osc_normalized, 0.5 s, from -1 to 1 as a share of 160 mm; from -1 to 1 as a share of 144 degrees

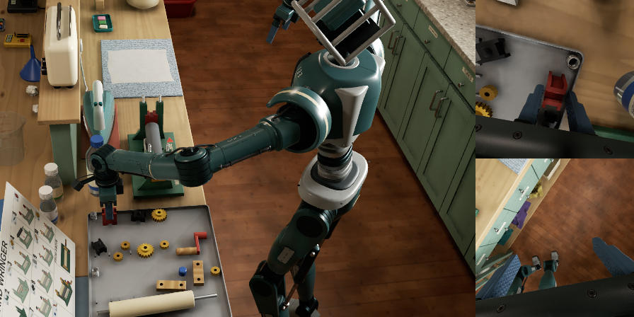R 356 -289 1193, 26 1 -96, 0 -100 -1, 110. L 469 507 913, -1 -2 -100, 66 -75 1, 35. Base. Camera -415 1521 2286, 33 -68 -65, -86 -50 9

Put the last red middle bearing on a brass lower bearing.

[0.000, 0.000, 0.000, 0.000, 0.000, 0.000, -1.00, 0.000, 0.000, 0.041, 0.000, 0.000, 0.000, 0.67, 0.000, 0.000, 0.000]
